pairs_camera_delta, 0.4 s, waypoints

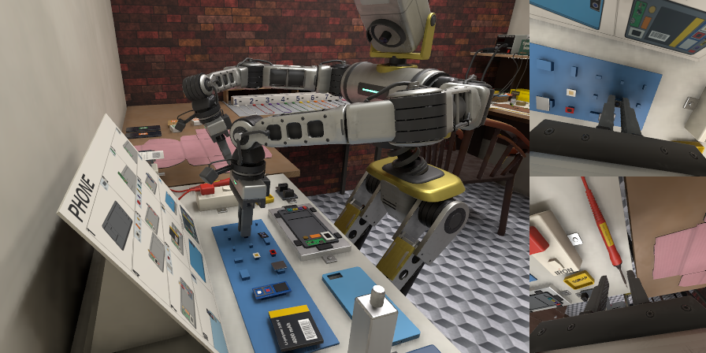R -104 -56 966, 32 83 46, -31 -37 88, 33. L -43 110 727, -7 93 36, -31 -37 88, 12. Base. Camera 409, 0 -92 -39

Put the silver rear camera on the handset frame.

R: position x=+0 y=+0 z=+0 | L: position x=+14 y=-21 z=+7 rotation rx=-0.4 ry=+0.4 rz=-0.9 grip=-2 | base forward=+0 left=+0 turn_left=+0.0
